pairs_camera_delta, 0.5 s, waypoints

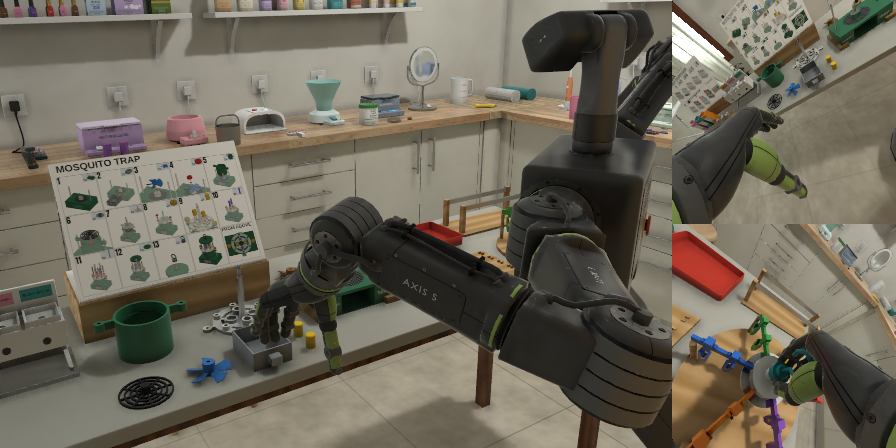R 601 -56 1687, 3 94 33, -42 -29 86, 26, tips 15 28 124, 21 69 125, 4 68 125, -13 63 122, -27 66 110. L -39 165 823, 3 94 33, 64 24 -73, 96, tips 15 12 123, 21 -106 124, 4 -106 125, -13 -107 122, -28 -104 102. Base. Camera 646, -2 -94 -33

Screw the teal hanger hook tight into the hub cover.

R: position x=-2 y=-2 z=+0 rotation rx=+0.8 ry=+20.2 rz=+7.3 grip=-14 thumb thumb_x=+1 thumb_y=+5 thumb_z=-1 index index_x=+0 index_y=-3 index_z=+0 middle middle_x=+0 middle_y=-2 middle_z=+0 ring ring_x=+0 ring_y=+0 ring_z=+0 little little_x=+0 little_y=+0 little_z=+0 | L: position x=+0 y=+0 z=+0 rotation rx=+0.0 ry=+0.1 rz=-0.2 | base forward=+0 left=+0 turn_left=+0.0
